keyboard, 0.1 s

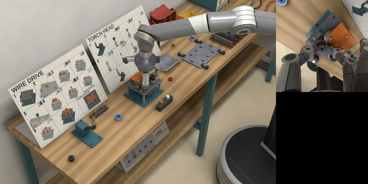R 37 1237 1431, 0 99 10, -3 -10 99, 19, tips 0 -23 176, 30 107 171, 0 19 178, -30 102 173. Base. Camera 2221, 0 68 74, 100 0 0

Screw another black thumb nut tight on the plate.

> e11 x15 index 0 -2 1
